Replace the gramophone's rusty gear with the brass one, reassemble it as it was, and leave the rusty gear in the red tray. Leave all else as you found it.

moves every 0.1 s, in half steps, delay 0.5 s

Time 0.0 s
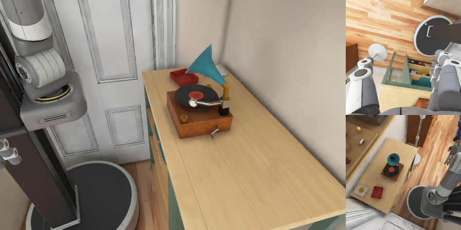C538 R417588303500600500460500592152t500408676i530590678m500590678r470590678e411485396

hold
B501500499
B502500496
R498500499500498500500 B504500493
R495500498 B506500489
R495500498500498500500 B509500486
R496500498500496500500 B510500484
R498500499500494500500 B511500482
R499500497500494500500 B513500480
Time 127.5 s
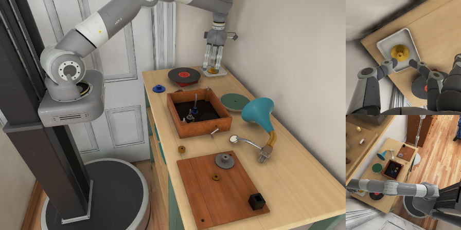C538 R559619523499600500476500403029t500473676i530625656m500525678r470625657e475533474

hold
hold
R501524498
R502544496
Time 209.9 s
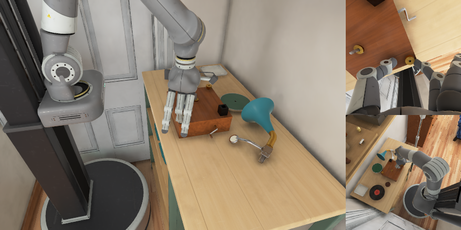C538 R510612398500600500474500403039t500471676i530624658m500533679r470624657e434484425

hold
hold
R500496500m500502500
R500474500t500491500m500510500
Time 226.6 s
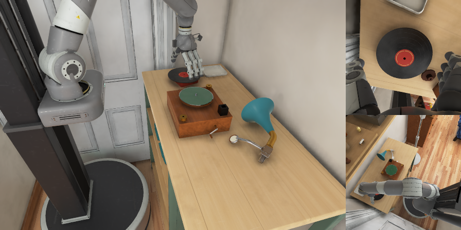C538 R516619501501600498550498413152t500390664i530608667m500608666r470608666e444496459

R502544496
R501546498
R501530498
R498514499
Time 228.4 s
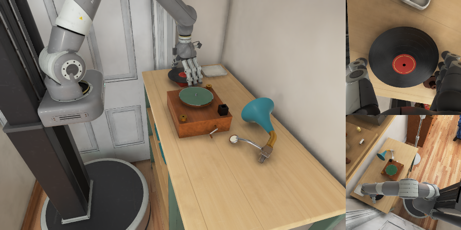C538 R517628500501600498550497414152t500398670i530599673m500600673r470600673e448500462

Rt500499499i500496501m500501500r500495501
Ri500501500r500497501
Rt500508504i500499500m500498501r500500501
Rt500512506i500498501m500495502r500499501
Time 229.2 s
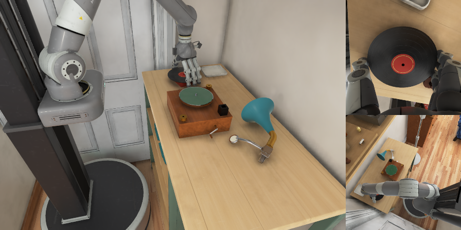C538 R517628500501600498550497414152t500399671i530592677m500598674r470590677e448500462

hold
hold
hold
hold
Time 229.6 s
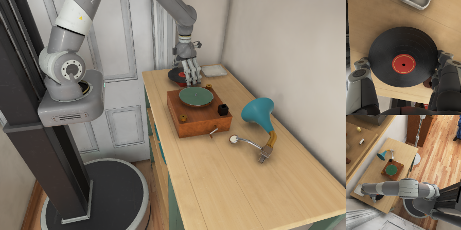C538 R517628500501600498550498414152t500402673i530591677m500597674r470591677e448499462

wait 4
Rt500510505i500494503
hold
hold
R500500500
R498492499
R498480499
R501466494
R504458482500502500500
R506454461500506500500
R508452442500508500500
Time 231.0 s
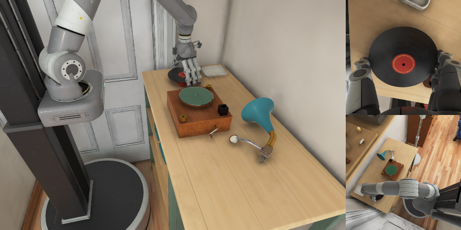C538 R516627500501600498550498414152t500402673i530591678m500597675r470591678e447499461

R508452433500508500500
R510452430500508500500t500510504
R508454427499508502500
R509460425499508502500
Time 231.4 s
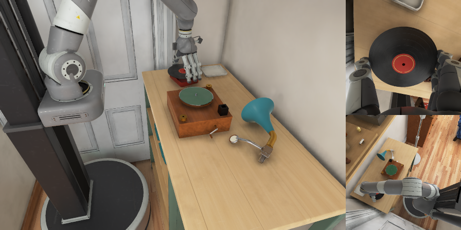C538 R517619496502600498549497413152t500402673i530591678m500597675r470591678e444495457

R511470422498510499500
R512478420498510499500
R511486417499510502500
R510492415499510502500
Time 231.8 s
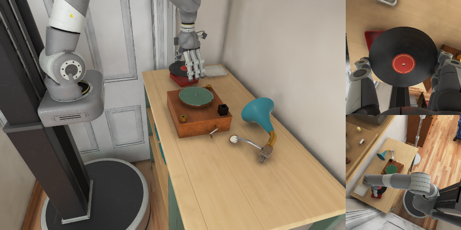C538 R519607478501600498542498409152t500402673i530591678m500597675r470591678e439490447

R511494417500510500500
R511496417500510500500
R512498415498510499500
R512498415497510501500
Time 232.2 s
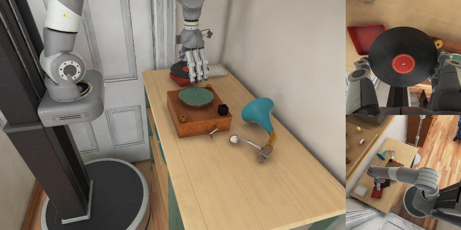C538 R521603463501600498536498407152t500402673i530591678m500597675r470591678e437487440

R510498419497508501500
R509502425500508500500
R506512448500506500500
R502522470498504499500
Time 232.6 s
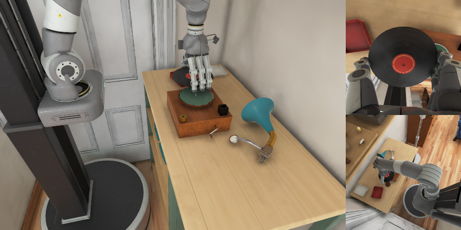C538 R523602444501600498529498404152t500402673i530591678m500597675r470591678e436486435

R502518490
R501506498
hold
hold
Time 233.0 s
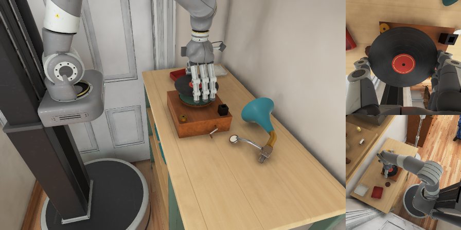C538 R525604428500600498523498403152t500402673i530591678m500597675r470591678e438486432

hold
hold
hold
R498512499502500501500
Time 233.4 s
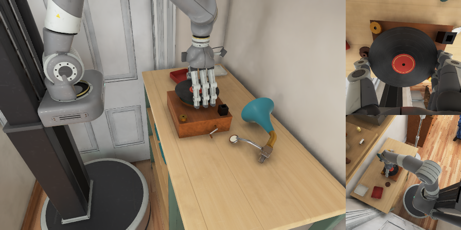C538 R525606427501600497523497403152t500402673i530591678m500597675r470591678e439487432

R498524499
R499524497
R498516499
R498512499
R500512500t500508504i500493502m500494502r500493502
hold
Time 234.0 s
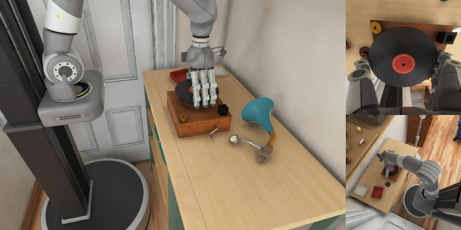C538 R525609427500600498523498403152t500402673i530591678m500597675r470591678e441487433

hold
hold
hold
Rt500510504i500496502r500495502
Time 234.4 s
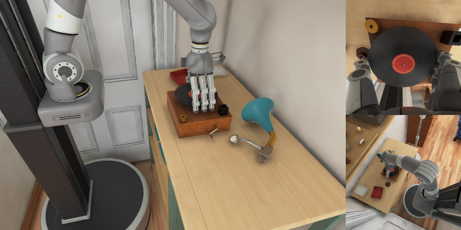C538 R525612427500600498523498403152t500402673i530591678m500596675r470591678e442488433

Rt500507504i500497502m500496502r500496502
Rt500502501i500499500m500499500r500499500
R500500500t500499499i500499500m500501499r500501500
Rt500498498i500501499m500502498r500502499
Rt500497498i500503499m500503498r500503499
Rt500495497i500504498m500504497r500504498
Rt500495497i500510494m500507496r500509494
Rt500497498m500504498r500508495
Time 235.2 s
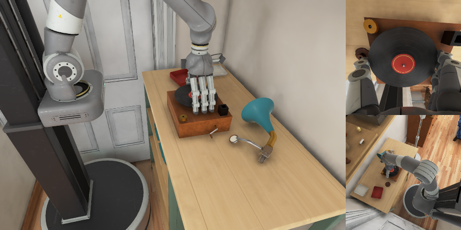C538 R525612427501600498523498403152t500401672i530591678m500596674r470591678e442488433

Rt500499499i500506496m500501500
hold
R500496500t500501500
R500478500
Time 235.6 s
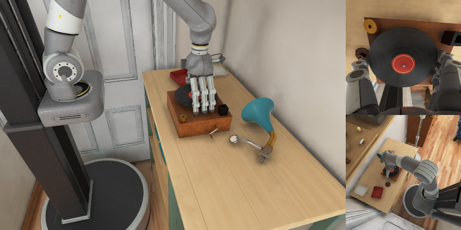C538 R525612427501600498523498403152t500397670i530595675m500601671r470596675e442488433

R500460500
R498456499
R500460500
R500476500
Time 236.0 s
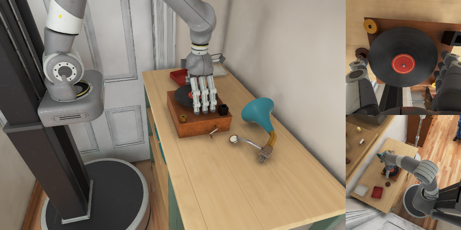C538 R525612427501600498523498403152t500396669i530601672m500602671r470601672e442488433

R500492500
hold
hold
hold
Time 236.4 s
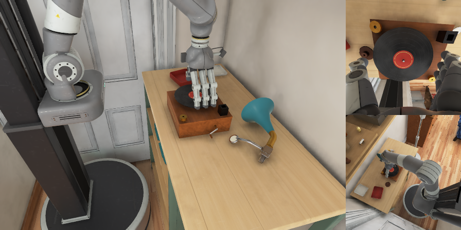C538 R525604427501600498523498403152t500397669i530601671m500602671r470601672e438486431

R508500493501498498500t500501501i500497502m500497502r500495503
R516500483503494499500t500508506i500489507m500489507r500487506
R522498475503492499500t500509506m500489507
R526498470503490497500t500511506i500488505m500488505r500489504
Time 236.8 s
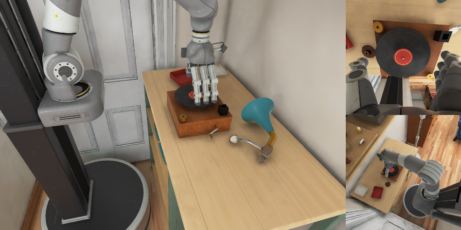C538 R525602427501600498523498403152t500397669i530601671m500602671r470601672e437486431

R528498467504488495500t500514504i500487502m500487502r500490502
R534496463506486496500i500488501m500489501r500486501
R535496461506486496500t500506500i500489499m500488499r500488500
R535498461504486495500i500490500m500489500r500489500
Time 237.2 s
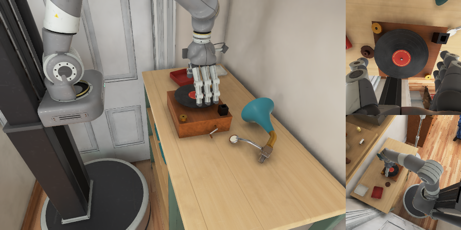C538 R528602423501600499526499403152t500401672i530594676m500595676r470592676e440487431

R534498463504486495500t500508499i500490499m500489499r500489499
R534498463506486496500t500510500i500489500m500488500r500489500
R535498461506486496500t500511500i500489500m500488500r500488500
R536500459506488496500t500510500i500488500m500487500r500487500
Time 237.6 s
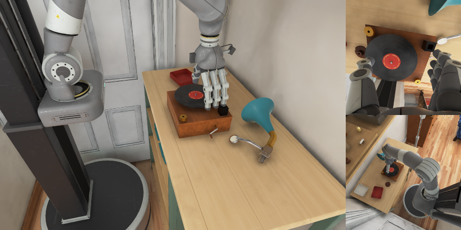C538 R534601417504600503535502406144t500413676i530580679m500581678r470579679e445488429

R535502461506488496500t500510500i500488500m500487500r500488500
R535504461506486496500t500510500i500488500m500488500r500488500
R535504461506486496500t500510500i500488500m500488500r500488500
R536506464506486496500t500511500i500488500m500488500r500488500
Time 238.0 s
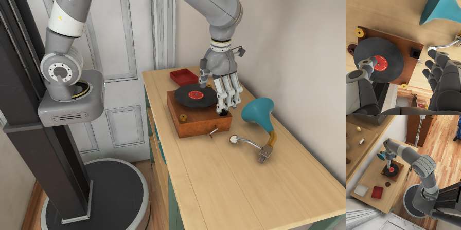C538 R543601407506599508546505412119t500422676i530566678m500565678r470564678e452491425

R536508464505486498500t500512500i500488500m500488500r500488500
R535508461505488498500t500512500i500488500m500488500r500488500
R535506461506488496500t500512500i500489500m500495500r500495500
R535506461506486496500t500511500i500495500m500495500r500495500
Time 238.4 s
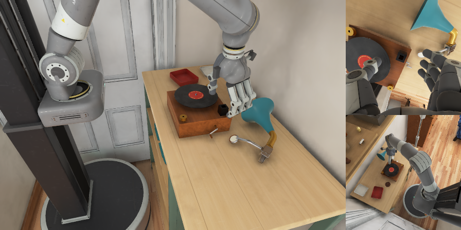C538 R551601399507599514556508417095t500433676i530552678m500551678r470550678e460496420

R535506461506486496500t500511500i500496500m500497500
R534508463505486498500t500512500
R534508463505488498500t500512500m500498500
R536510464506488496500t500502500i500498500m500498500r500498500
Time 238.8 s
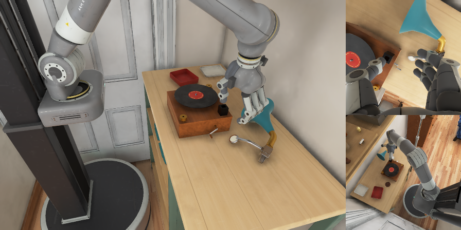C538 R558603391507598518563510423072t500444676i530540678m500539678r470538678e468502414

R535514461506486496500t500503500i500499500m500499500r500499500
R532516462505486498500t500503499i500499500m500499500r500499500
R533518465507488499500t500508498i500497499m500497499r500497499
R533520465507488499500t500502499i500499500m500499500r500499500
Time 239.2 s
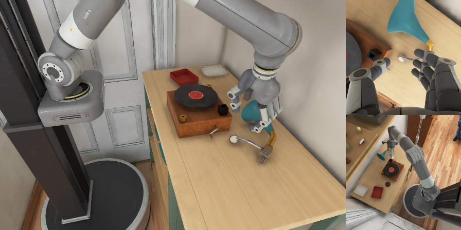C538 R565604383506597523571512431056t500456676i530535678m500535678r470535678e476510406

R530522467505488498500t500502500i500501500m500501500r500501500
R528520471504490500500
R523516478503492499500
R517514481503494499500
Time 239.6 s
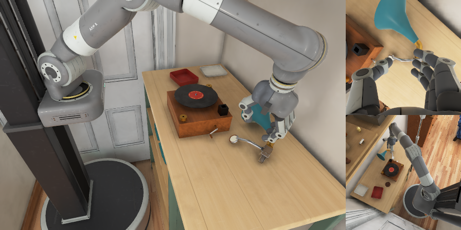C538 R574608374504596529579515440049t500462676i530534678m500534678r470534678e484523397

R509512489
R505514494
hold
hold
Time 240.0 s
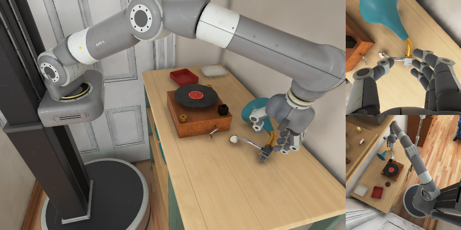C538 R580612367502595533584516448047t500464676i530534678m500534678r470534678e490538389

R500500500500498500500
hold
hold
hold
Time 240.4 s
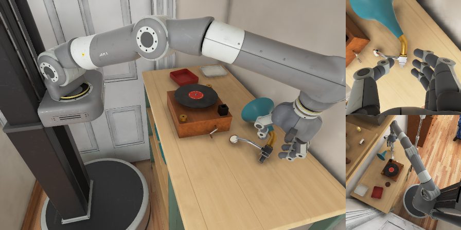C538 R581615366501594533584517449047t500464676i530534678m500534678r470534678e492543387

hold
hold
R497514507501508498500
R495530515501512498500
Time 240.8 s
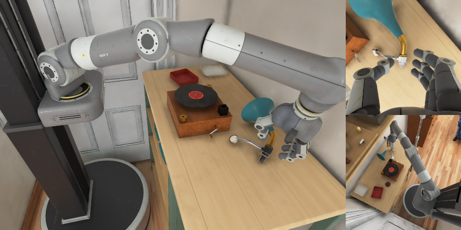C538 R581615365501594533585517449047t500464676i530534678m500534678r470534678e492544386

R496536518499508497500
R500536515
R500528509
R499520506
R500510504
